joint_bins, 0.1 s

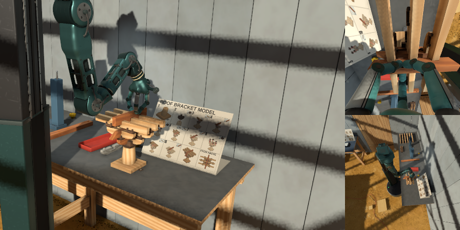R joints -58 5 127 -16 -99 -158, 273 273 266, -7 -1 -100, -87 -49 7, 13, tips 0 -8 151, 8 5 149, -23 13 152. Torso joints 792. Base. Camera 471 -1169 696, -2 96 -29, 100 4 7

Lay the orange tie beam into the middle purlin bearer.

128 128 127 128 129 128 0 128 128 128 128 128 128 128 128 128 128 128 128 128
